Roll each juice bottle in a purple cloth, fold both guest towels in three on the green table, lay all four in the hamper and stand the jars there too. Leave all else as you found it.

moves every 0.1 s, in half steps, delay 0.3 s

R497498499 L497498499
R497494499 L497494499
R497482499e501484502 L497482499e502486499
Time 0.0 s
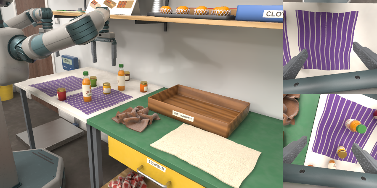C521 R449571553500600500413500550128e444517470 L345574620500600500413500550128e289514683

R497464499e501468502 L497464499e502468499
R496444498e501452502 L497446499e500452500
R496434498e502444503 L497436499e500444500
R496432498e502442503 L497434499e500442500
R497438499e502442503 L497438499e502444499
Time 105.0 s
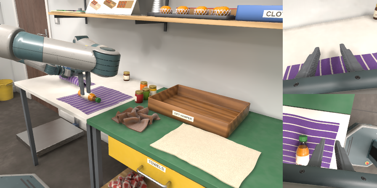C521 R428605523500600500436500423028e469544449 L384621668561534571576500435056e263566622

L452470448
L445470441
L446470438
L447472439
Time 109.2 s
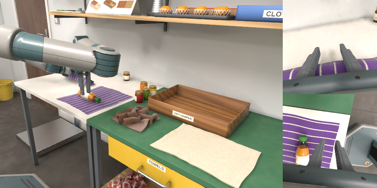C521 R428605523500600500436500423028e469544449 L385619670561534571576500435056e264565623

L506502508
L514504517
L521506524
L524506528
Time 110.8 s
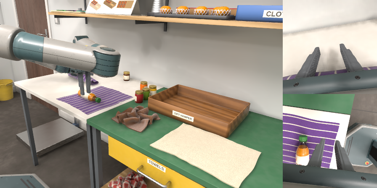C521 R428605523500600500436500423028e469544449 L397623684561535571576500435056e278566622

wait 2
L501488502
L503478505
L506470508
L502464503500500500496
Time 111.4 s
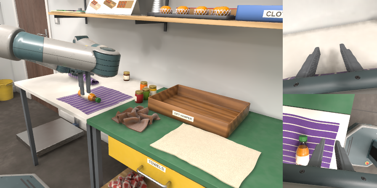C521 R428605523500600500436500423028e469544449 L397623684561535571576500435056e279566622

L485460481495500503500
L465458456493500507496
L449456436488500511500
L442454426486500512496
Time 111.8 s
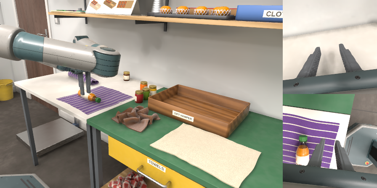C521 R428605523500600500436500423028e469544448 L398618685561535571576500435052e278563624

L442456421485500513500e449442518
L440456420485500513496e452442515
L440456420485500513500e456444513
L441458424486500512500
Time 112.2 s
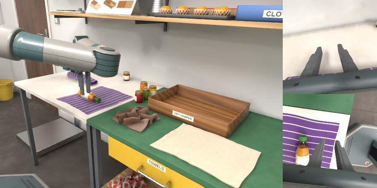C521 R428605523500600500436500423028e469544448 L390611674559543568576500435044e269555627

L457468444490500510500
L475482466
hold
hold
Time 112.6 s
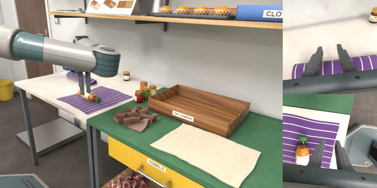C521 R428605523500600500436500423028e469544448 L381604662556552565576500435040e262547628

hold
hold
R499500498 L497496478492488503500
R499502496 L496496455485478506497
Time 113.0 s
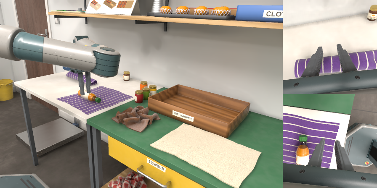C521 R428605523500600500436500423028e469544449 L380604661555553564576500435040e261546628

R501506494 L497494435478468507500
R503506493 L494496427475464510500
R501506494 L494494424475464510500
R501504494 L494494424475464510500
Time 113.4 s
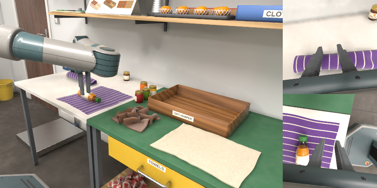C521 R428606523500600500436500423028e469544448 L380604657550557565580498440037e264545629

R499504496 L493494422473464511500
R499504496 L493494422473462511497
R501504494 L492494421475462512500
R501504494 L492496421475462512500
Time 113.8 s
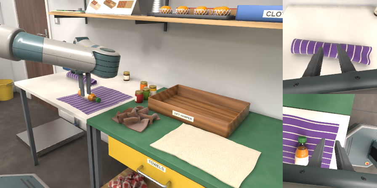C521 R429607522500600500436500423028e469544447 L379603645534568565591495458037e275545629

R501504494 L494494420475462510500
R499506496 L494494420475464510500e575488485
L494494420475464510500e575472485
R498506497 L494492420475464510497e575458485
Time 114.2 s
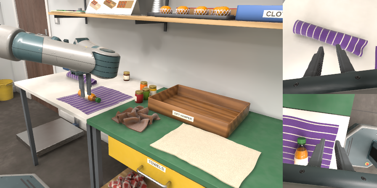C521 R429608521500600500436500423028e469545446 L378602633517579559597495478034e288545627

R499506498 L496500416475462505500e568458486
R499508498 L499508413477462499500e559458487
R499508498 L502514411478462493500e550456488
R497510499 L503516408479464490500e543460488
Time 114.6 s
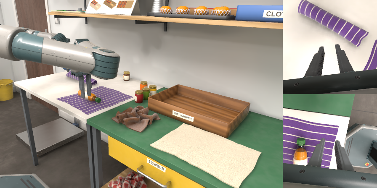C521 R429609521500600500436500423028e469545446 L378602620502587550600498499031e300542625

R497510499 L503516408479464490500e543468485
R497510499 L505518407477464491500e534492486
R497510499 L505518407477462491500e535512484
R497508499 L506518409477462491500
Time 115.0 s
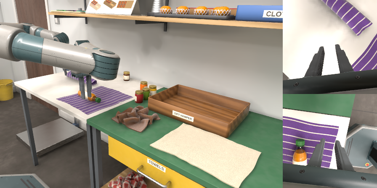C521 R430611520500600500436500423028e469546445 L379604604496593537597496522031e310534623

R497510499 L506518409479462490500
R497508499 L506518409479464490497
R497510499 L506516406479464490500
R497510499 L506516406479464490500
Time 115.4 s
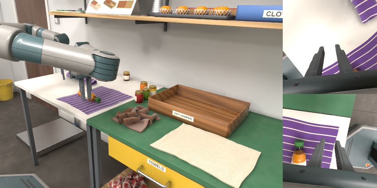C521 R430613520500600500436500423028e468547445 L380607591494596526591495540031e314535621

R498510501 L507516408479464490500
R498510501 L507518408479464490500
R497510499 L509518409479462490500
R497512499 L508518412480464492500
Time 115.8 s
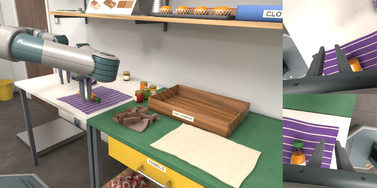C521 R430615520500600500436500423028e468548445 L382610576495599514581495559028e317541618

R497518499 L505526436486474493500
R497528499 L502538464
R497536499 L500546486
R497540499 L498550497
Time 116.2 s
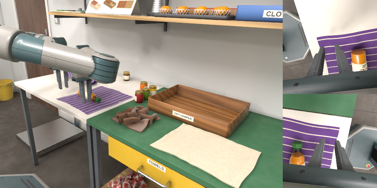C521 R430617520500600500436500423028e468549445 L384614560499600502566499575028e320551615

R497540499500500500500 L497552499
R497538499 L497550499
R497528499 L497536499
R499516498500500500500
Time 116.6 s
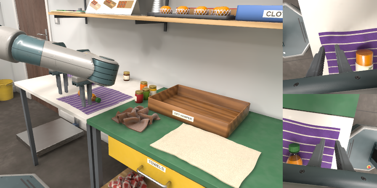C521 R430623520500600500436500423028e467552445 L384621559500600500564500577028e320555614

hold
R497500499
R497498499
hold
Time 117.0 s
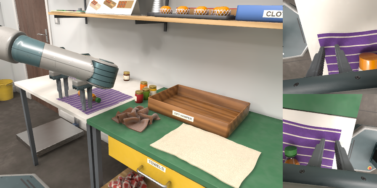C521 R430627520500600500436500423028e467554445 L384627559500600500564500577028e319559613

hold
hold
hold
R496496501
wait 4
R498504501 L497504499
R498508501 L497508499
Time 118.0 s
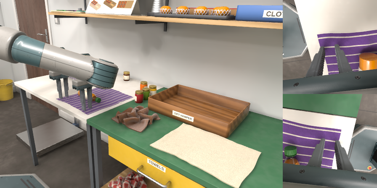C521 R429627520500600500436500423028e467554445 L384627559500600500564500577028e319559613

R498512501 L497514499
R498512501 L498514501
R498510501 L497512499
R500508500 L497508499
R500506500 L497506499
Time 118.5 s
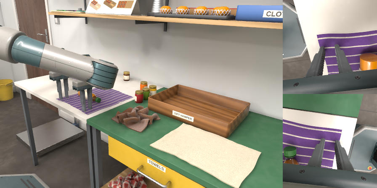C521 R429629521500600500436500423028e466555445 L384628559500600500564500577028e319560613

L499504498
R497502499
L500502500
hold
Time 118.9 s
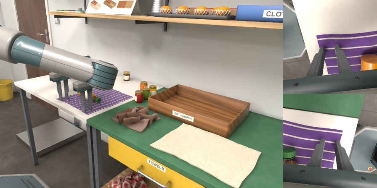C521 R430630521500600500436500423028e466556445 L384630559500600500564500577028e318561612

hold
R501502502 L499500503
R502502503500500500493 L501500504500500500493
R504502507 L503500508
R506502508 L504502509500500500493
R506502508500500500493 L504502509
